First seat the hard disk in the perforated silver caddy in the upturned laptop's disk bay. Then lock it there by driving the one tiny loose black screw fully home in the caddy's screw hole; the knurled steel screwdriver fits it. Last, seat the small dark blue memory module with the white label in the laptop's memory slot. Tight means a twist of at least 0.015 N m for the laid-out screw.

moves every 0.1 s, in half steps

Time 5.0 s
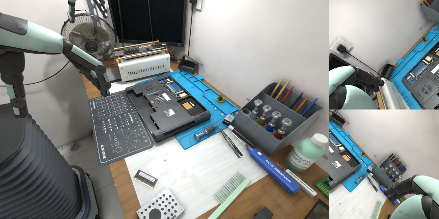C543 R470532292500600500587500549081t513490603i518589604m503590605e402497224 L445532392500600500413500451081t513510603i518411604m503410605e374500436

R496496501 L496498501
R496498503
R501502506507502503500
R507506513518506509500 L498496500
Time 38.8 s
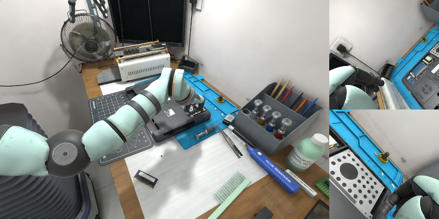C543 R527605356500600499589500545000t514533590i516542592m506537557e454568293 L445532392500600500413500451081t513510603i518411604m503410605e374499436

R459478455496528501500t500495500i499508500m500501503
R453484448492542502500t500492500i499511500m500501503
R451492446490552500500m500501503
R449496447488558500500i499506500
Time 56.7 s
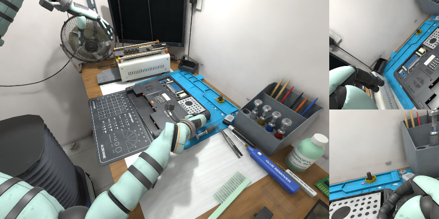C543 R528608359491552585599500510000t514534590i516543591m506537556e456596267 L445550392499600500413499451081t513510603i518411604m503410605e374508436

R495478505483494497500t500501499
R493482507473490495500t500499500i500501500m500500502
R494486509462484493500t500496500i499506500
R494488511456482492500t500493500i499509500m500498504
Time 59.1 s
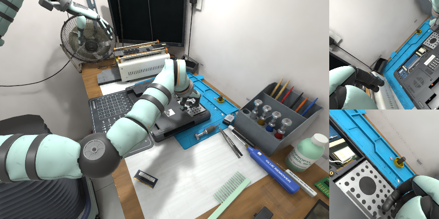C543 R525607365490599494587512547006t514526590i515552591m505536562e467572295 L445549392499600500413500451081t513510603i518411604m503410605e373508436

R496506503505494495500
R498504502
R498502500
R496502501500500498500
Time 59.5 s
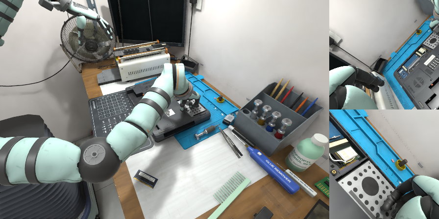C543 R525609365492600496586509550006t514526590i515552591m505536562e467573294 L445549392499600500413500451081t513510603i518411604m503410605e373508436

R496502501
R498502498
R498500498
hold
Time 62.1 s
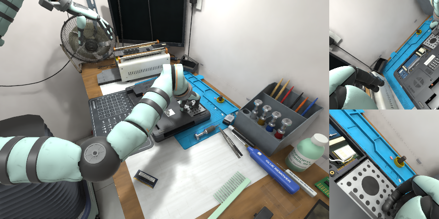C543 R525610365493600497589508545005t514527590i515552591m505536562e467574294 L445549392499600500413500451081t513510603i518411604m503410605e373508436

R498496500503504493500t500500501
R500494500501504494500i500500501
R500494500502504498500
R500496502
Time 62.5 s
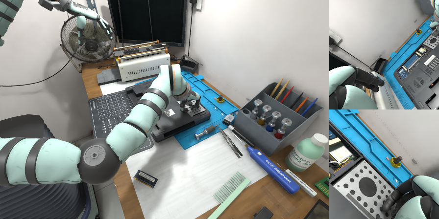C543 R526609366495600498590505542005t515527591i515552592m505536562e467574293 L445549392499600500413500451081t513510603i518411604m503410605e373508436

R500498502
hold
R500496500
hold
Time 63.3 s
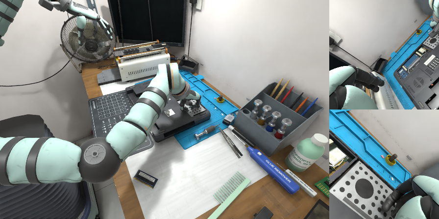C543 R526608365497600499595503532005t515527591i515552592m505536562e467574294 L445549392499600500413500451081t513510603i518411604m503410605e373508436

R493494497501534494500
R493494497503532493500
R495496497501520496500
hold
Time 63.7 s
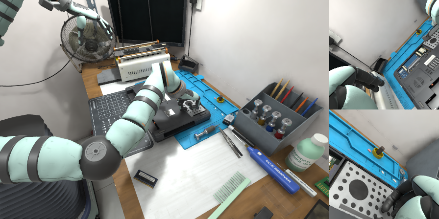C543 R525608365501600500599499514005t515527591i515552592m505536562e467574295 L445549392499600500413500451081t513510603i518411604m503410605e373508436

hold
hold
R498498500500500502500
R498500502
R498502502498500502500
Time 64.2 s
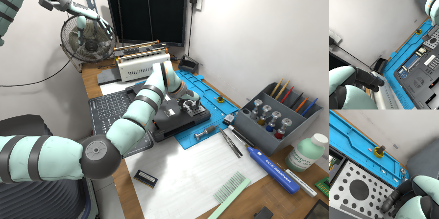C543 R525609365499600500599501514005t515527591i515552592m505536562e467574296 L445549392499600500413500451081t513510603i518411604m503410605e373508436

hold
R498498500
R500498500
R502498500
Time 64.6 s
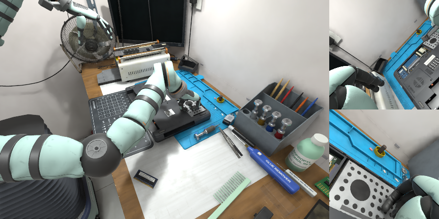C543 R526609365499600500599501514005t514527591i515552592m505536562e467574296 L445549392499600500413500451081t513510603i518411604m503410605e373508436

R502498500
R502498500
R502498500
R500496500
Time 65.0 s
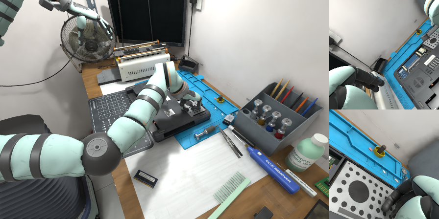C543 R527609366499600500599501514005t514527591i515552592m505536562e467574297 L445549392499600500413500451081t513510603i518411604m503410605e373508436

R500496500
hold
hold
R494492499
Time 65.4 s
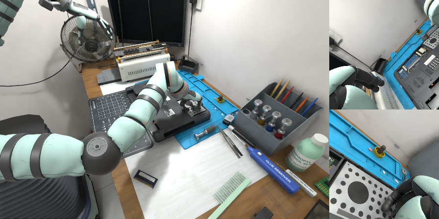C543 R527609366499600500599501514005t514527591i515552592m505536562e467574297 L445549392499600500413500451081t513510603i518411604m503410605e373508436

R491490498500502500500
R491490498500514500500e502492508
R491492498502526498500e501492518
R492494500502532498500
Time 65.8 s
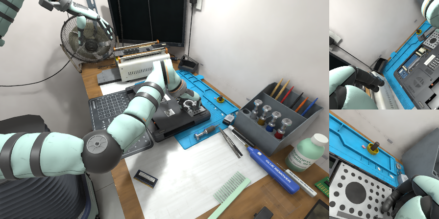C543 R526608365500600501600500500005t514527591i515552592m505536562e467573298 L445549392499600500413500451081t513510603i518411604m503410605e373508436

R492492500500532498500
R494494499498520498500
R496496499
hold
hold
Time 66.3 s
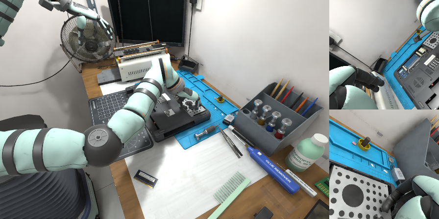C543 R525608365500600500599500488005t514527591i515552592m505536562e467572301 L445549392499600500413500451081t513510603i518411604m503410605e373508436

R498498500
R498502502
R498502502
R498502500
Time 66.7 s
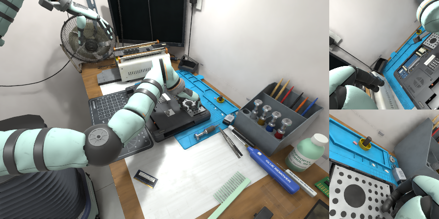C543 R526609366500600500599500488005t514527591i515552592m505536562e466573302 L445549392499600500413500451081t513510603i518411604m503410605e373508436

R498502500
hold
R496500499
R496502499
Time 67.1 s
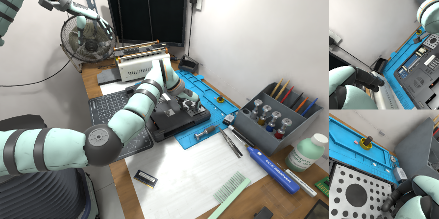C543 R525609366500600500599500488004t515527590i515552592m505536562e466573302 L445549392499600500413500451081t513510603i518411604m503410605e373508436

Rt500499500
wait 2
Rt500498501
R498498498t500501501i500497500
Rt500504501i500495500
Ri501495500
Ri501495500
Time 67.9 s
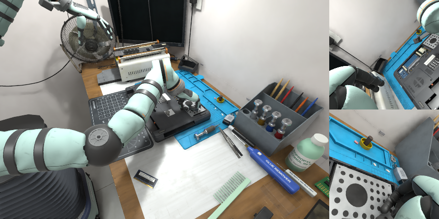C543 R525610366500600500599500488000t515530590i515548592m505536562e466573302 L445549392499600500413500451081t513510603i518411604m503410605e373508436

Rt500503500i501495500
Rt500503500i500495499
Rt500503500
Rt500499500i500499500
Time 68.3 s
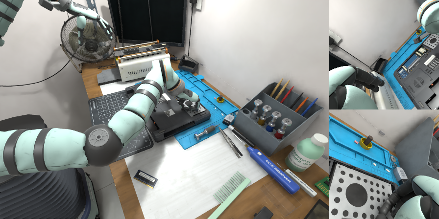C543 R525610366500600500599500488000t515532591i516544592m505536562e466573302 L445549392499600500413500451081t513510603i518411604m503410605e373508436

Rt501502498i501497498m500500499
Rm500500497
Rt501504498i501496498
R498494500m500500497
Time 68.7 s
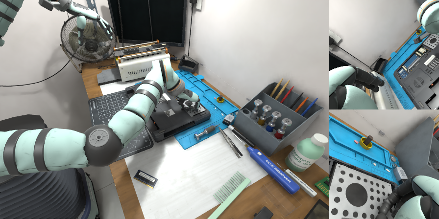C543 R525610366500600500599500488000t515532590i516544591m505537560e466573302 L445549392499600500413500451081t513510603i518411604m503410605e373508436

R498490498500498502500t500503498m500500497
R499490494503490504500
R500492490505480507500m500500497
R501494485510472510500
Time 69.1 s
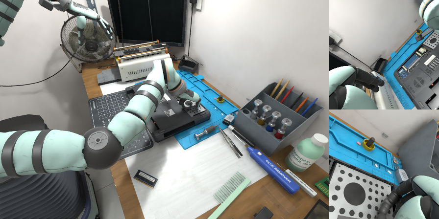C543 R526609365497600502600503496000t515532590i517543592m505537557e467573299 L445549392499600500413500451081t513510603i518411604m503410605e373508436

R503494483511468512500
R503496483511466514500m500501498
R503496483511464514500
R503496483511464514500
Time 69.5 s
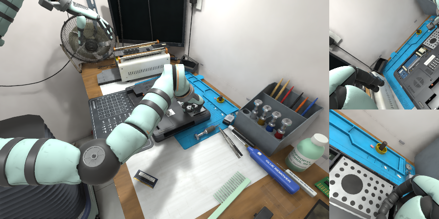C543 R527609361485599507596513523000t515532590i517543591m505537554e467574292 L445549392499600500413500451081t513510603i518411604m503410605e373508436

R503496485511466514500
R502498487511472512500
R500500488508476509500
hold
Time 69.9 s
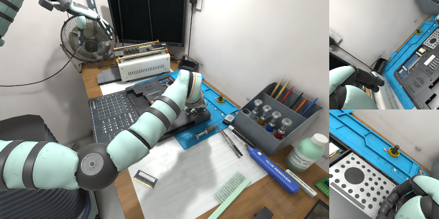C543 R527609359474596510587518545000t515532590i517543591m505538554e467574290 L445549392499600500413500451081t513510603i518411604m503410605e373508436

R498498498500496502500
R498498500
hold
hold
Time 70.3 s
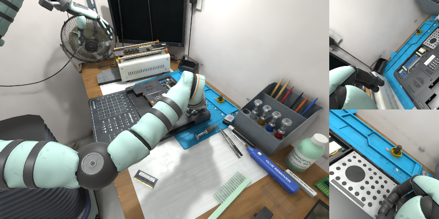C543 R527609358473596510586519547000t515532590i517543592m505538554e467574291 L445549392499600500413500451081t513510603i518411604m503410605e373508436

R496498499
R496500499
hold
Rt501503499i500498499
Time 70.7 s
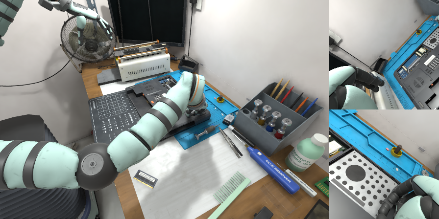C543 R527610358473596510586519547000t515532590i517543592m505538554e467575291 L445549392499600500413500451081t513510603i518411604m503410605e373508436

Rt500501500i500499500
Rt500499500i500501500
Rt500498500
Rt500497500i500503500
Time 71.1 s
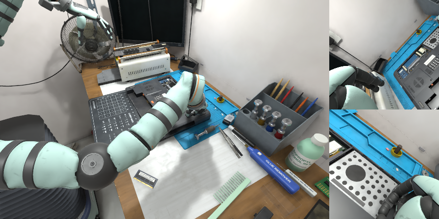C543 R527610358473596510586519547000t515531590i517544591m505538554e467575291 L445549392499600500413500451081t513510603i518411604m503410605e373508436

Rt500497500i500503500
Rt500494501i499508501m500500501
Rt500494501i499509501m500499504
Rt500494501i499510501m500499506
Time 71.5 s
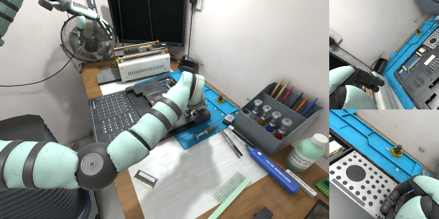C543 R527609358474596510586519547005t515525590i516550591m505537556e467575291 L445549392499600500413500451081t513510603i518411604m503410605e373508436

Rt500497501i498508501m500499506
Rt500501500m500500504
Rt500503500i498504501m500500503
Ri498503501
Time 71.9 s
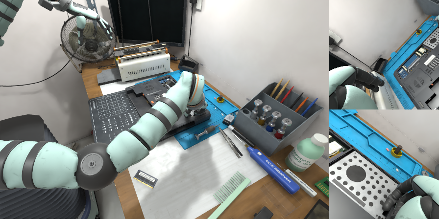C543 R527609359474596510586519547007t515526591i515553591m505536562e467575291 L445549392499600500413500451081t513510603i518411604m503410605e373508436

hold
Rt500501500
Ri498502502
hold
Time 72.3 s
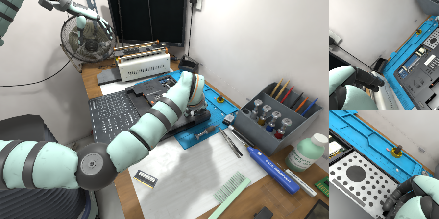C543 R527609359474596510586519547006t515527591i515553591m505536562e467575291 L445549392499600500413500451081t513510603i518411604m503410605e373508436

Ri499501502
hold
hold
R498496498i499501502
R498492498500500498500
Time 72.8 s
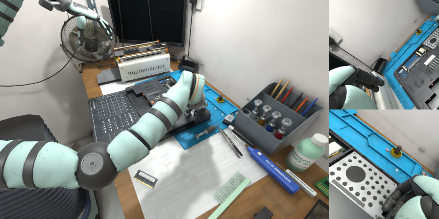C543 R527609359474596510586519547005t515527591i515553592m505536562e467574291 L445549392499600500413500451081t513510603i518411604m503410605e373508436

R497484496499500494500
R495476495496500491500i499500500
R493472493493500483500i500498499
R492474491492500477500
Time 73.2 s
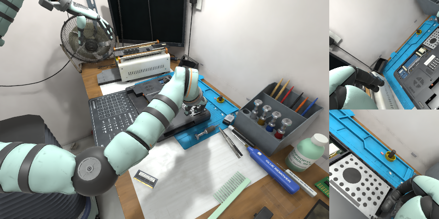C543 R527605357484599506588511546005t515527591i515553593m505536562e467573288 L445549392499600500413500451081t513510603i518411604m503410605e373508436

R494476491491500475500
R494478491492500477500i500499499
R495484493493498483500
R497488496496500491500
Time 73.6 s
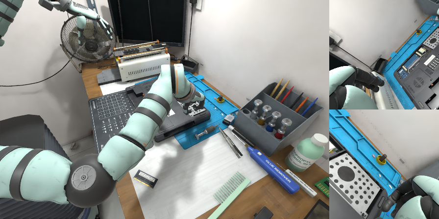C543 R527601355499600500589501546005t515527591i515552592m505536562e467573283 L445549392499600500413500451081t513510603i518411604m503410605e373508436

R498492498499500496500
hold
R496498501
hold
hold
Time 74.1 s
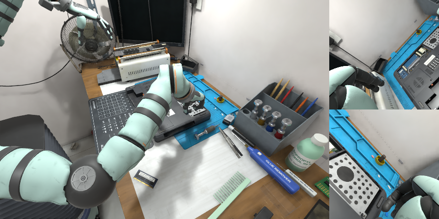C543 R527601355500600500589500546005t515527591i515552592m505536562e467573282 L445549392499600500413500451081t513510603i518411604m503410605e373508436

R494500501498500502500
R492506502497500505500
R486512503495500507500
R485518505495500507500
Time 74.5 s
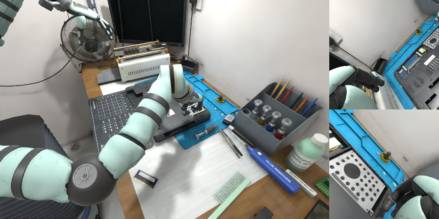C543 R525604356496600498588505546005t515527591i515552592m505536562e467573284 L445549392499600500413500451081t513510603i518411604m503410605e373508436

R487516505495500507500
R488512502497500507500
R492508502
hold
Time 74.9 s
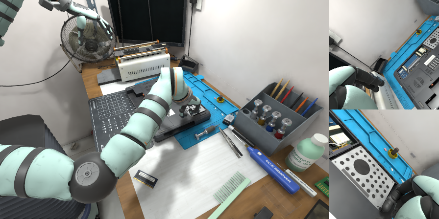C543 R524607356492600496588509546005t515527591i515552592m505536562e467574285 L445549392499600500413500451081t513510603i518411604m503410605e373508436

R498498498
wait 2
R496496501
R496494501
R494482499496500499500
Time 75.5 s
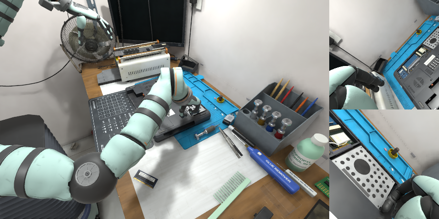C543 R524607356492600496588509546005t515527591i515552592m505536562e467574285 L445549392499600500413500451081t513510603i518411604m503410605e373508436

R489470496493500495500
R480468490488500490500
R473470487481498487500
R480480492486498490500
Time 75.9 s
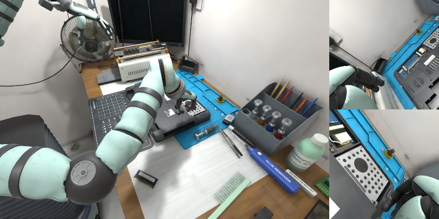C543 R520601354500599485588507546005t515527591i515552592m505536562e467571283 L445549392499600500413500451081t513510603i518411604m503410605e373508436

hold
hold
hold
hold
Rt500497504i500504505m500500504
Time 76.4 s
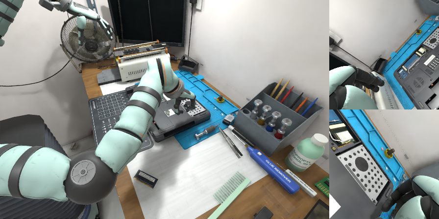C543 R520601354500599484588507546005t515527591i515552592m505536562e467570283 L445549392499600500413500451081t513510603i518411604m503410605e373508436

Rt500487511i500515512m499502517
Rt500474514i502527513m498520535
Rt500469509i504530507m500547538
Rt499475503i505522501m501546525
